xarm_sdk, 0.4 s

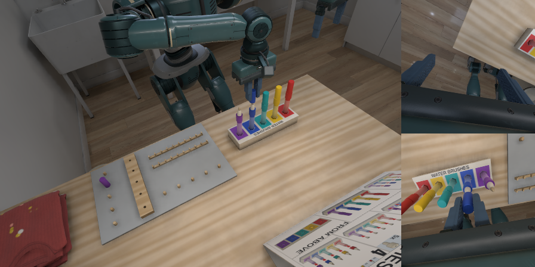R 476 -90 187, 0 0 -100, -23 -97 0, 18. L 463 278 244, 0 0 -100, 0 -100 0, 110. Base. Camera 829 -492 640, -57 32 -75, 62 77 -14
right.set_servo_cartesian([475.6, -90.3, 187.4, -179.8, 0.0, -13.0])
right.set_gripper_position(136)
left.set_servo_cartesian([462.8, 278.3, 244.0, 180.0, 0.0, 0.0])
left.set_gripper_position(850)
base.move(0.0, 0.0, 0.0)

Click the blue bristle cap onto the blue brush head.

right.set_servo_cartesian([476.0, -90.5, 157.7, -179.8, 0.0, -13.0])
right.set_gripper_position(76)
left.set_servo_cartesian([462.9, 278.3, 243.9, 180.0, 0.0, 0.0])
base.move(-0.2, 0.1, 0.0)
